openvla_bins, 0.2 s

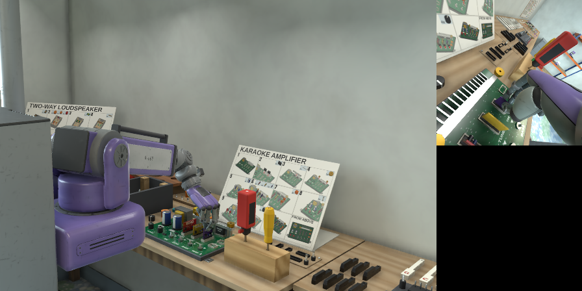R -33 261 1583, -3 98 22, 79 15 -60, 3, tips 15 39 121, 23 58 121, 5 56 122, -8 28 65, -17 31 56. Base. Camera 646, 3 -98 -21

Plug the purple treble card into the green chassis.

134 108 140 130 126 128 29 128 127 128 128 129 129 128 130 128 128 128 131 128 128 130 128 128 128
